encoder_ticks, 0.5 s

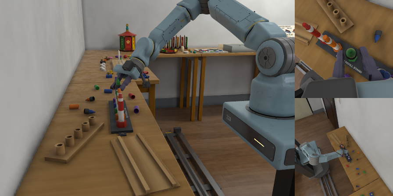R joints 78 60 57 112 7 21 -101, 539 -203 116, 58 51 -64, 67 -75 1, 31. Torso joints 493. Base. Camera 589 703 361, -15 -94 -30, -99 16 0
2930,2725,2691,3326,2124,2288,893,31,493,0,0,2048

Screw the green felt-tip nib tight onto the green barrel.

2642,2569,2441,3172,1753,2650,803,31,493,0,0,2048
